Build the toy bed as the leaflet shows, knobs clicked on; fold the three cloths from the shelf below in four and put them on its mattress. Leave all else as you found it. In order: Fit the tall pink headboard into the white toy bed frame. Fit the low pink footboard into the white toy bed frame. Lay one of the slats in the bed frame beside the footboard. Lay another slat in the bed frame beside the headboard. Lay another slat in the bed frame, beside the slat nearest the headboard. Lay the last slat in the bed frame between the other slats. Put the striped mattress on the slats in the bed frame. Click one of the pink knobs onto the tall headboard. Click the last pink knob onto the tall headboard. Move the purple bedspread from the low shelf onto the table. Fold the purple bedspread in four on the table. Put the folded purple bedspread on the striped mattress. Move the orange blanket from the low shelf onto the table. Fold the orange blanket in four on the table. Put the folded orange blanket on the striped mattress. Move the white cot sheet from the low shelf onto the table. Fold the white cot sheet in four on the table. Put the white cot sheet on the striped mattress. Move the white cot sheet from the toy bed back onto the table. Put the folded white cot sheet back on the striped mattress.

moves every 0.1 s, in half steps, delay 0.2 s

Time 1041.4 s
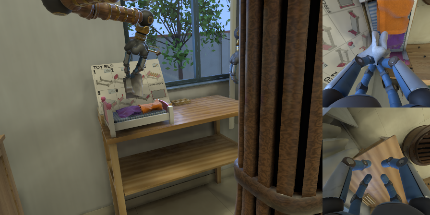C515 R617556590500600500419500442048t500466679i534500678m500534678r466500678e696454527 L454527537462592507578536449006t500513680i514500680m500487681r485500680e413449454

L462502485504488500500
L471502489503490502500
L481500493503492502500
L492500495
L498500496
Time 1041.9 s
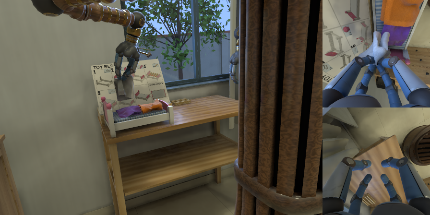C515 R617556589500600500419500442048t500466679i534500678m500534678r466500678e696454527 L443528534461592507583539461006t500513680i514500680m500487681r485500680e409450446

hold
hold
hold
hold
hold
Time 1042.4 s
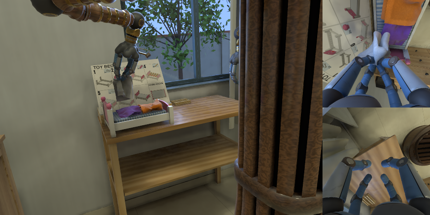C515 R617556590500600500419500442048t500466679i534500678m500534678r466500678e696454528 L442528534460592507584539462006t500513680i514500680m500487681r485500680e409451446

L499498497501500498500
hold
hold
hold
hold
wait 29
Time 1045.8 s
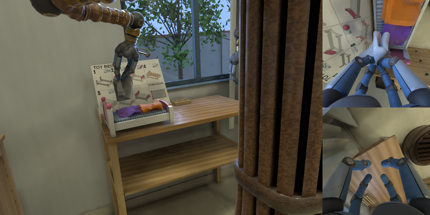C515 R617556590500600500419500442048t500466679i534500678m500534678r466500678e696454528 L443528534461592507584539462006t500513680i514500680m500487681r485500680e409451445

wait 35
L499498497501498498500
L497498498500498496500
L497500498502496494500
L496500495503496495500
L496500495503496495500
L495498497503496492500
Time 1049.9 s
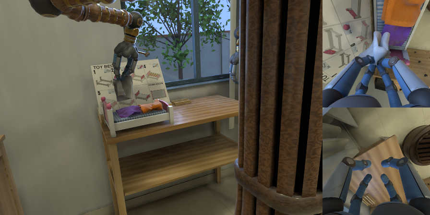C515 R617556590500600500419500442048t500466679i534500678m500534678r466500678e696454527 L442528534463593507586537464006t500513680i514500680m500487681r485500680e408452444

L495498497503496492500
L496500495503496492500
L498500496503494492500
L497500498504494493500
L495500497504496493500e496504491
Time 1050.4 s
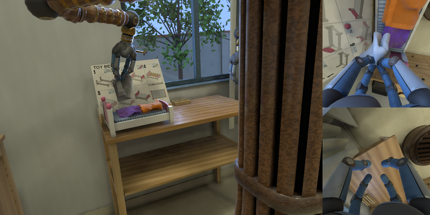C515 R617556590500600500419500442048t500466679i534500678m500534678r466500678e696454527 L442529534469595508589532468006t500513680i514500680m500487681r485500680e407454441

L496498495503496492500
L498498496503496492500
L498500496503496492500
L495500497502496494500
L495498497503496495500
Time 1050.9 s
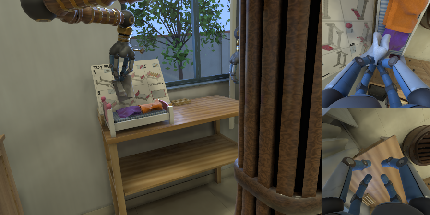C515 R617556589500600500419500442048t500466679i534500678m500534678r466500678e696454527 L441529534475596509592527473006t500513680i514500680m500487681r485500680e405456437

L498498496504494493500
L498500496503494492500
L496500495503496492500
L495498497503496492500
L495498497503496492500
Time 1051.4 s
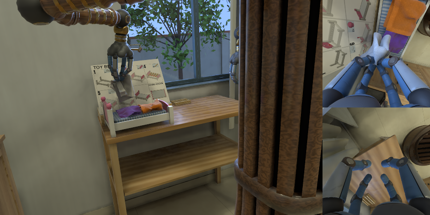C515 R617556589500600500419500442048t500466679i534500678m500534678r466500678e696454527 L440529533481598511595521478006t500513680i514500680m500487681r485500680e404459434

L498500496504496493500
L498500496504494493500
L496500495503494492500
L495500497503496492500
L497500498503496492500
